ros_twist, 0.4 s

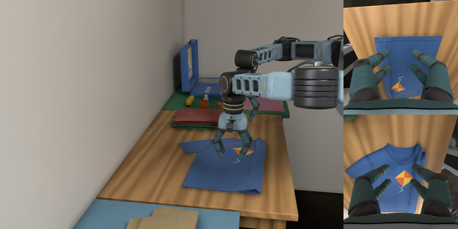R 432 -160 122, 1 0 -100, -100 7 -1, 44, tips 18 -30 131, 19 30 131, -19 30 131, -19 -30 131. L 455 195 122, 1 0 -100, 100 -6 1, 44, tips 19 30 131, 19 -30 131, -19 -30 131, -19 30 131. Base. Camera 397 1295 624, 20 -92 -33, -98 -21 -3

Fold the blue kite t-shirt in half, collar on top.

right_twist: {linear: {x: 0.106, y: -0.008, z: -0.015}, angular: {x: 0.00, y: 0.02, z: 0.00}}
right_gripper: {position: 0.044}
right_thumb: {thumb_x: 0.000, thumb_y: 0.000, thumb_z: 0.000}
right_index: {index_x: 0.000, index_y: 0.000, index_z: 0.000}
right_middle: {middle_x: 0.000, middle_y: 0.000, middle_z: 0.000}
right_ring: {ring_x: 0.000, ring_y: 0.000, ring_z: 0.000}
left_twist: {linear: {x: 0.107, y: -0.008, z: -0.015}, angular: {x: 0.00, y: 0.01, z: 0.00}}
left_gripper: {position: 0.044}
left_thumb: {thumb_x: 0.000, thumb_y: 0.000, thumb_z: 0.000}
left_index: {index_x: 0.000, index_y: 0.000, index_z: 0.000}
left_middle: {middle_x: 0.000, middle_y: 0.000, middle_z: 0.000}
left_ring: {ring_x: 0.000, ring_y: 0.000, ring_z: 0.000}
cmd_vel: {linear: {x: 0.000, y: 0.000}, angular: {z: 0.000}}
